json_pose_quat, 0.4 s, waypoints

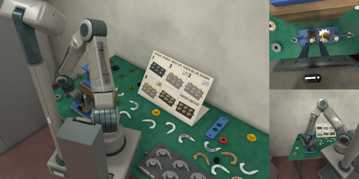R 326 306 920, 25 -11 -96, -43 -90 0, 34. Base. Camera -633 -352 1971, 72 23 -66, 30 -95 -1
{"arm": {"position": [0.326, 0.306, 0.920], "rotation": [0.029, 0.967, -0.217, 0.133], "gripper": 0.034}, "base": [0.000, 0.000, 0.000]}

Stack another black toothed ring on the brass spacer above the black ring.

{"arm": {"position": [0.326, 0.306, 0.885], "rotation": [0.027, 0.967, -0.217, 0.135], "gripper": 0.000}}
